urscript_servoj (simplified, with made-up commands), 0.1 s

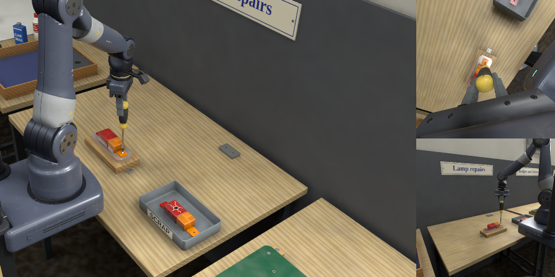R joints -24 17 109 0 54 -108, 366 136 237, 0 1 -100, -75 -67 0, 31. Torso joints 589. Base. Camera -383 -1091 1136, 56 60 -57, 76 -64 8
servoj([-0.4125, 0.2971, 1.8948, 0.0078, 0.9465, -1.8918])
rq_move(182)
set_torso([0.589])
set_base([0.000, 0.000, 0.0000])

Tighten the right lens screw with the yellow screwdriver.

servoj([-0.4150, 0.2937, 1.8985, 0.0029, 0.9408, -1.9008])
rq_move(204)
set_base([0.000, 0.000, -0.0001])
